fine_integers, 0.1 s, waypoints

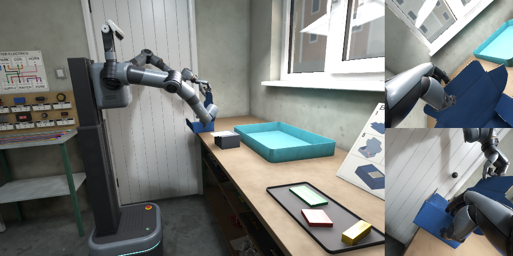R 598 95 870, 1 50 -87, 0 87 50, 42, tips 17 17 124, 26 75 125, 6 76 125, -13 40 66. L 671 234 1066, 25 -5 -97, -95 18 -26, 9, tips 17 -29 123, 25 -65 125, 6 -44 75, -13 -40 67. Base. Camera 275 -1329 1192, 16 96 -23, 98 -18 -6
59751,9535,87019,38,30289,8030,4212,1689,1701,12380,2610,7520,12492,560,7606,12491,-1311,4019,6646,67126,23425,106624,-18828,22828,-2946,932,1711,-2863,12322,2512,-6481,12512,560,-4408,7497,-1310,-4026,6679,0,0,0

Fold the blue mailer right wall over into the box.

59663,10161,86219,-95,30505,7179,2441,1689,3101,12180,2610,7120,12392,560,7206,12391,-1310,4019,6546,67157,23556,106480,-18838,22836,-2951,869,1733,-2917,12383,2545,-6398,12461,560,-4411,7509,-1309,-4036,6681,1,0,5
